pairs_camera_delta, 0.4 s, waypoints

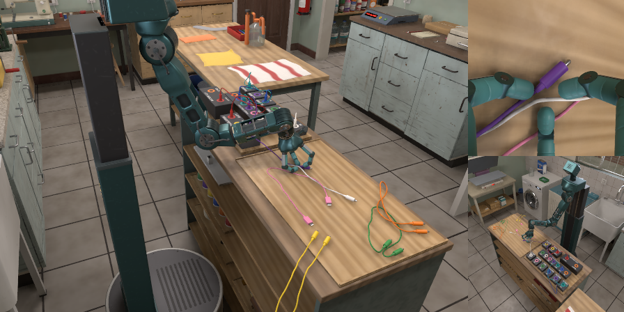R 253 46 1447, 41 84 35, 11 34 -94, 27, tips 0 -23 137, 20 11 137, -18 10 135. Base. Camera 1717, 1 -84 -54

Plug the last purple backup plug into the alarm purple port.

position x=-3 y=-12 z=-7 grip=+4 thumb thumb_x=+0 thumb_y=+1 thumb_z=+0 index index_x=+0 index_y=-1 index_z=+0 middle middle_x=-6 middle_y=+3 middle_z=+2 | base forward=+0 left=+0 turn_left=+0.0
